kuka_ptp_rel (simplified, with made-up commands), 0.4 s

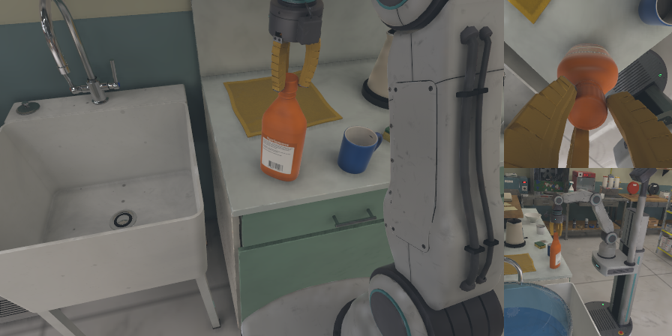R joints -5 23 76 80 -150, 490 36 1134, 0 0 -100, -42 -91 0, 36. Torso joints 495. Camera -28 231 1452, 68 -16 -71, -22 -97 1

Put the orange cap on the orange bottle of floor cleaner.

PTP_REL {A1 -0.07, A2 0.11, A3 1.22, A4 -1.27, A5 -15.05}
GRIP(1.9)
